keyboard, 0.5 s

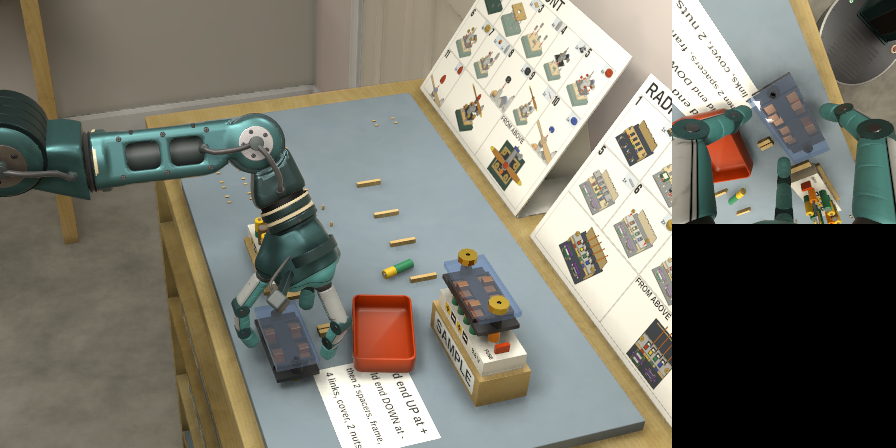R -31 840 896, -2 100 0, -74 -1 67, 88, tips 0 -51 152, 48 28 153, -44 25 152. Base. Camera 1737, 1 61 80, 100 -2 0

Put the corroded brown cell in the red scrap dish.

> r22 x1 index -3 -2 0
